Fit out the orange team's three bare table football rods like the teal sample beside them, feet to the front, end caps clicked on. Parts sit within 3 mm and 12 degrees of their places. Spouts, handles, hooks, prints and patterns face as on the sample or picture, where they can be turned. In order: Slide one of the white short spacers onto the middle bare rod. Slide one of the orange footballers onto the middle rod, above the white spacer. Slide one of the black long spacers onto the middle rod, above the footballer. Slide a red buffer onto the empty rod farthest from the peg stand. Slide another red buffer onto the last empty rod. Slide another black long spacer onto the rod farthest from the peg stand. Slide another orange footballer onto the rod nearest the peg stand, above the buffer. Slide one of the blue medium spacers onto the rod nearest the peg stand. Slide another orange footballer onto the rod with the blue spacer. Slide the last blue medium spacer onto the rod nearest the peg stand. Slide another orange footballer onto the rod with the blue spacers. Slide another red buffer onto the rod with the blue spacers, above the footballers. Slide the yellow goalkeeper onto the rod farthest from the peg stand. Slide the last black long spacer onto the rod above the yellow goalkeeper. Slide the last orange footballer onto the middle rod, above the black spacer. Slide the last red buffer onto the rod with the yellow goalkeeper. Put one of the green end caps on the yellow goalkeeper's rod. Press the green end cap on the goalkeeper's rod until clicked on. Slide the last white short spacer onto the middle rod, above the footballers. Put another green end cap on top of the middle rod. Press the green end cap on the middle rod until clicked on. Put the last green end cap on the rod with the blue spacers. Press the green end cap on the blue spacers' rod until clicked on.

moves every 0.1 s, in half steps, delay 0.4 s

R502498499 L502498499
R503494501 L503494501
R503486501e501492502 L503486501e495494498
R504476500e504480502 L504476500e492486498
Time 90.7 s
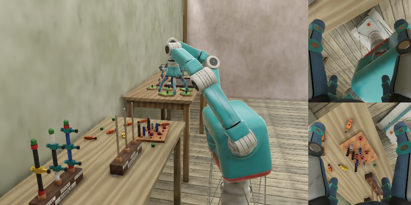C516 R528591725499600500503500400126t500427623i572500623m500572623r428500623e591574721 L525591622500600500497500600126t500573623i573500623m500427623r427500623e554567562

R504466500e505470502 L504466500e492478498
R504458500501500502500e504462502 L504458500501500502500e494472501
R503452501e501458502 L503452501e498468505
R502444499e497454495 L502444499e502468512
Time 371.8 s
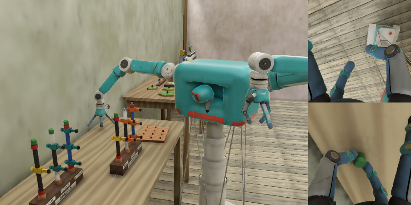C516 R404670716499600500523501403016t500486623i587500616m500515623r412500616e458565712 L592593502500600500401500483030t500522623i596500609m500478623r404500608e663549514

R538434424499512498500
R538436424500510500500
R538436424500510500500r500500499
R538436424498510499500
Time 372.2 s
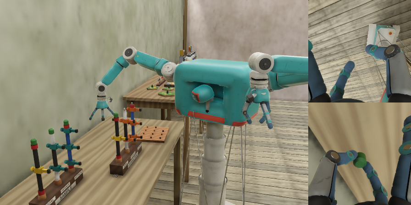C516 R411655701498600500516501401016t500486623i583500618m500515623r417500619e465553716 L592593501500600500401500483030t500522623i596500609m500478623r404500608e663549514

R538434422498512499500r500500499
R538436424501512498500r504500502
R538436424501510498500
R538436424500510500500
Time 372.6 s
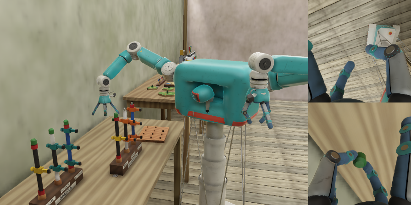C516 R419641684499600500509500400016t500486623i582500620m500515623r420500620e469547719 L592593501500600500401500483030t500522623i596500609m500478623r404500608e663549514

R538434424498510499500
R538436424498510499500
R538436422500510500500
R538436424500512500500
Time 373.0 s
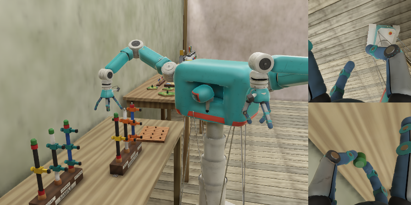C516 R427628667499600500501500400016t500486623i582500620m500515623r423500621e470546718 L592593501500600500401500483030t500522623i596500609m500478623r404500608e663549514

R538436424499512498500
R538438424499510498500
R539442418500510500500
R542452416500510500500e454516430
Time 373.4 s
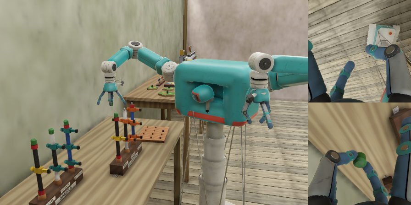C516 R435614650499600500493500400016t500486623i582500620m500515623r424500622e465548714 L592593501500600500401500483030t500522623i596500609m500478623r404500608e663549514

R543462411500512500500e455512420
R545472407500512500500e458512410
R545484407500510500500
R547490406500510500500
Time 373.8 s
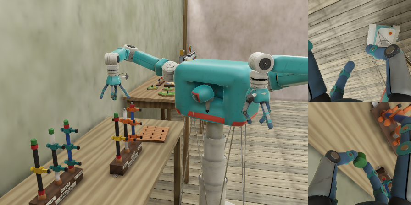C516 R444602633500600500485500401016t500486623i582500620m500515623r424500622e455553702 L592593501500600500401500483030t500522623i596500609m500478623r404500608e663549514

R542494416498510499500
R534498435498508499500
R523498459
R513498479500502500500
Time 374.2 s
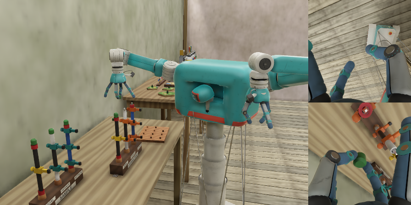C516 R453597613500600500477500403016t500486623i582500620m500515623r424500622e447555681 L592593501500600500401500483030t500522623i596500609m500478623r404500608e663549514

hold
R500498500
hold
hold
